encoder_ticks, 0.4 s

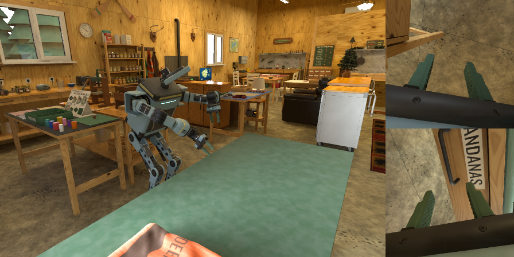R joints 118 18 -120 96 17 -66 23, 644 -75 740, 84 1 -54, 54 1 84, 51. L joints 108 40 -65 112 73 -99 -24, 531 166 892, 24 -7 -97, -97 0 -24, 49. Torso joints 323. Base. Camera 1484 -1356 1374, -59 75 -29, 79 61 -2
3392,2255,679,3139,2240,1293,2307,51,3279,2499,1305,3317,2883,923,1771,49,323,0,0,2048

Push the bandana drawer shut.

3461,2350,675,3327,2301,1235,2292,63,3280,2498,1305,3317,2883,922,1771,49,323,0,0,2048
